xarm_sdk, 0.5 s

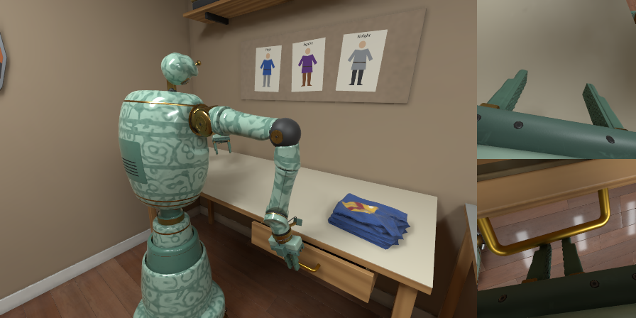R 118 -587 713, 19 -27 -94, -2 -96 27, 16. L 509 136 936, -27 -51 -81, -88 48 0, 80. Base. Camera -522 -881 1320, 73 62 -29, 65 -76 -1
right.set_servo_cartesian([118.3, -587.1, 713.0, 164.0, -10.8, 2.1])
right.set_gripper_position(126)
left.set_servo_cartesian([509.2, 135.5, 936.0, -179.7, -35.5, -118.7])
left.set_gripper_position(619)
base.move(0.0, 0.0, 0.0)

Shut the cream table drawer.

right.set_servo_cartesian([133.7, -587.9, 713.6, 163.7, -11.3, 2.5])
right.set_gripper_position(128)
left.set_servo_cartesian([509.7, 135.7, 935.7, -179.8, -35.6, -118.7])
